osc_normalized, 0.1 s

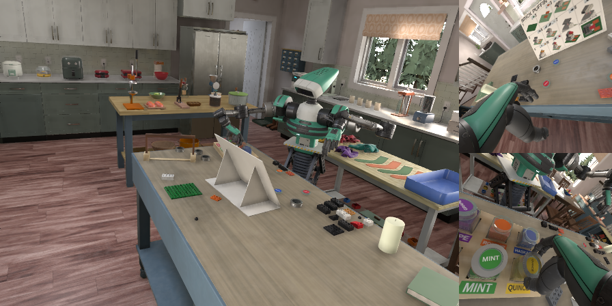R 490 -311 107, 0 -1 -100, -51 86 -1, 51, tips 16 13 124, 24 80 125, 6 80 125, -10 43 56, -22 41 51. L 441 272 193, -1 0 -100, -100 0 1, 65, tips 15 -7 124, 24 -86 126, 6 -87 125, -10 -41 66, -21 -39 60. Base. Camera 2204 705 770, -80 -49 -34, -54 84 8

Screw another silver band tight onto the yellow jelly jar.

[0.000, 0.000, -0.011, 0.000, 0.000, 0.000, 0.24, 0.000, 0.000, 0.000, 0.000, 0.000, 0.000, 0.000, 0.000, 0.000, 0.000, 0.000, 0.000, 0.000, 0.000, 0.000, 0.000, 0.000, 0.000, 0.000, 0.000, 0.000, -0.36, 0.000, 0.000, 0.000, 0.000, 0.000, 0.000, 0.000, 0.000, 0.000, 0.000, 0.000, 0.000, 0.000, 0.000, 0.000, 0.000, 0.000, 0.000]
